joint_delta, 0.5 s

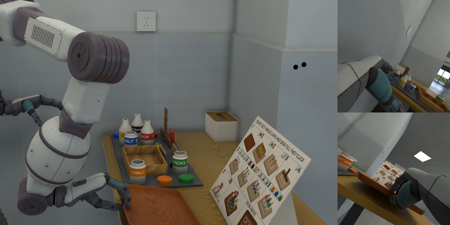R joints 27 87 -114 117 -64 -110 160, 165 -605 47, 64 -38 -67, 57 -35 75, 0, tips 22 55 151, 34 74 154, 10 74 154. L joints -27 29 -4 134 80 -11 -1, 373 115 140, 35 -85 -38, -92 -25 -29, 119, tips 21 14 152, 30 -130 154, 6 -130 154. Torso joints 531. Base. Camera -662 -1641 672, 68 69 -25, 72 -69 2

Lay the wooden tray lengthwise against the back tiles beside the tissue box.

R528653570556429628515500t503528486i497484494m498484492 L500501500499501500500500i500500500m500500500 B500500500
